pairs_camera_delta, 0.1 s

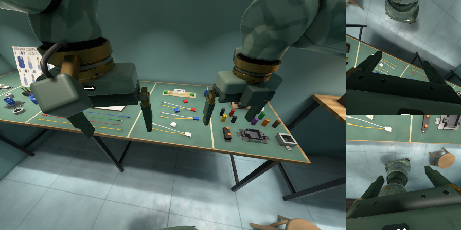R 147 8 306, 0 71 70, 99 -7 8, 110. L -110 25 237, 0 71 70, -99 7 -8, 110. Base. Camera 507, 0 -71 -70

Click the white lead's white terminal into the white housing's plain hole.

R: position x=+0 y=+0 z=+1 | L: position x=-1 y=+0 z=+1 rotation rx=-0.1 ry=+0.0 rz=+0.0 | base forward=+14 left=+4 turn_left=-0.6
